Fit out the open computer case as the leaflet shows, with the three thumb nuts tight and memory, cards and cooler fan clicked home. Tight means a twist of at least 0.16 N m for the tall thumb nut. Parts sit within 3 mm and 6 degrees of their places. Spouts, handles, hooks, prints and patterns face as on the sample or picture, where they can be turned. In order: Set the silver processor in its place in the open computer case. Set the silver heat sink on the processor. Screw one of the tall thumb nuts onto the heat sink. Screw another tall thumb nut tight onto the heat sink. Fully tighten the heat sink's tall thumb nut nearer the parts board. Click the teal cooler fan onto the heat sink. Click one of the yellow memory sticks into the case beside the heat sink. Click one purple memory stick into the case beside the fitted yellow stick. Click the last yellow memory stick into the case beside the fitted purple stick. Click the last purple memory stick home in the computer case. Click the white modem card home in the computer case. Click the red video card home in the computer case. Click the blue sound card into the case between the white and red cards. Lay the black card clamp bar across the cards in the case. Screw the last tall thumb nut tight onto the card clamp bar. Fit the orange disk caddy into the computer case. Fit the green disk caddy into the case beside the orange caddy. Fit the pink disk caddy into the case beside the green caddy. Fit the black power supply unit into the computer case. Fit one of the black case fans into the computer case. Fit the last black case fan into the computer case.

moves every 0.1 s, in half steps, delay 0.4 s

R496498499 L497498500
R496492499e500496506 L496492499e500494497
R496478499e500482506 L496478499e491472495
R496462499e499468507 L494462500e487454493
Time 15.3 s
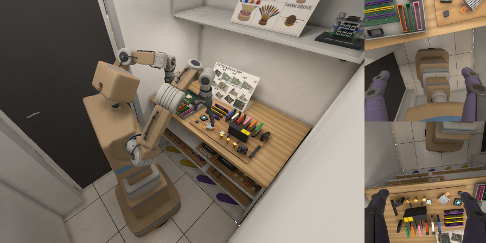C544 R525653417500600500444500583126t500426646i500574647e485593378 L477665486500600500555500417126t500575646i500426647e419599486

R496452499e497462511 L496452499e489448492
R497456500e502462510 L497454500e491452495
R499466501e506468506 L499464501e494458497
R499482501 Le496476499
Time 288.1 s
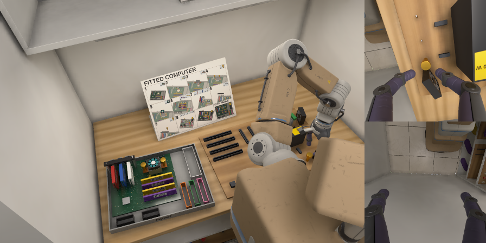C547 R677656268500600500471500596126t500426646i500574647e628597243 L613729415500600500486500599035t500526646i500475646e571624426

L499496498
L499500498
L500508500
L502518499
L500522500
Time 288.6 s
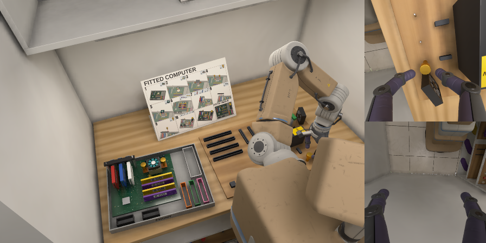C547 R677656268500600500471500596126t500426646i500574647e628597243 L613731415500600500486500599035t500526646i500475646e572625426

L499522498
hold
L498500496
hold
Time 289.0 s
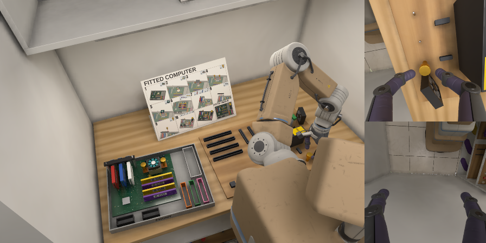C547 R677656268500600500471500596126t500426646i500574647e628597243 L613735416500600500486500599035t500526646i500475646e574627427

hold
Lt500494500i500505500
hold
Lt500494500
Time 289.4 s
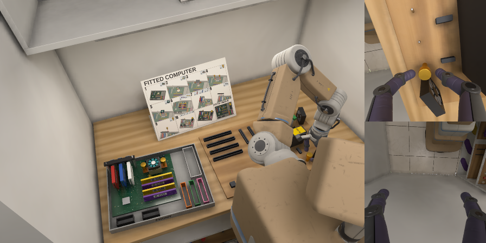C547 R677656268500600500471500596126t500426646i500574647e628597243 L613737416500600500486500599035t500526646i500475646e575628427

Lt500494500i500505500
Lt500494500i500505500
Lt500494500i500505500
Lt500497498i500504498
L499498498t500494496i500510496
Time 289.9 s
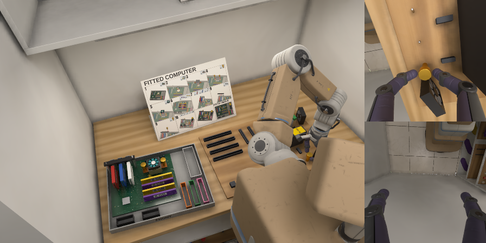C547 R677656268500600500471500596126t500426646i500574647e628597243 L613737416500600500486500599024t500520646i500479646e575628427

Lt500490495i500515494
hold
L497494499
L497480499
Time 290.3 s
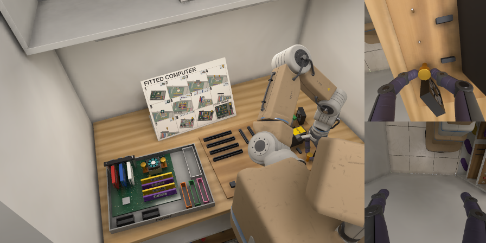C547 R677656268500600500471500596126t500426646i500574647e628597243 L613737416500600500486500599020t500517647i500481647e575628427

L495462498500496500500t500491497
L476442504500482500500
L450428510500466500500
L425426517500452500500
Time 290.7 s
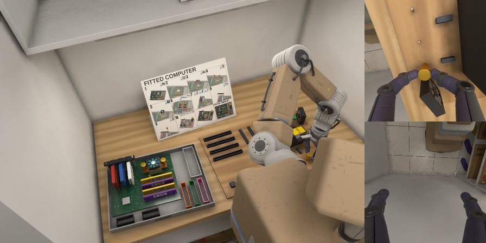C547 R677656268500600500471500596126t500426646i500574647e628597243 L613737416500600500486500599018t500516645i500481646e574628427

L410436523501442502500
L404440524501434502500
L404446524501434502500e389498491
L399462523499432503500e399480471
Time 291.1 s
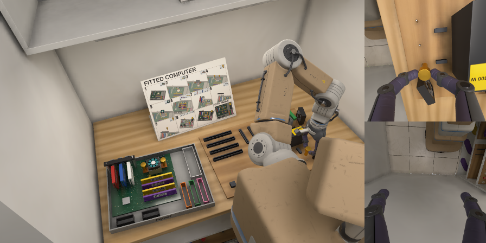C547 R677656268500600500471500596126t500426646i500574647e628597243 L606724418501600500469500595018t500516646i500481646e558623429

L395478525500428504500e404482463
L392498527502428504500e410496462
L390516527501426502500e415500458
L389522525501426502500e421500453
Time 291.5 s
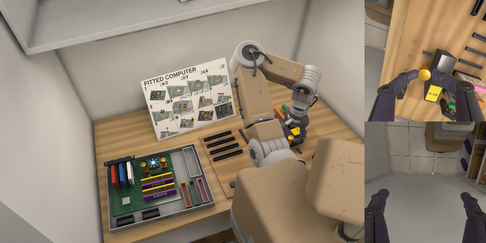C547 R677656268500600500471500596126t500426646i500574647e628597243 L586713423501600500428501570018t500516646i500481646e532623427

L391522525499428503500e430506454
L394522526501428502500e440508456
L392524527501426502500
L395526525501430502500
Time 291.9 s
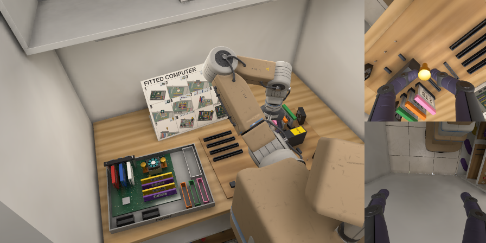C547 R677656268500600500471500596126t500426646i500574647e628597243 L563714429501600500402501521018t500516646i500481646e512622417

L397530524501430502500
L397534524501430502500
L403536522501434502500
L418530517501446502500
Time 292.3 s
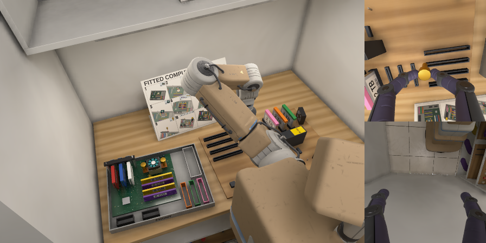C547 R677656268500600500471500596126t500426646i500574647e628597243 L540720435501600499405500467018t500516646i500481646e499624407

L440522512501462502500e492510497
L468510507501478502500
L489500500
hold
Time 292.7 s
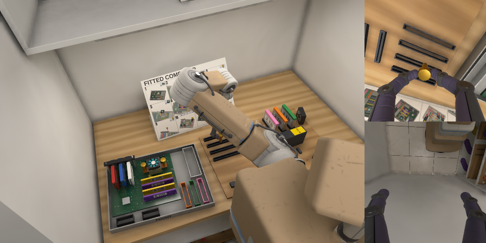C547 R677656268500600500471500596126t500426646i500574647e628597243 L518728441500600499434500425018t500516646i500481646e493628402

hold
hold
hold
hold
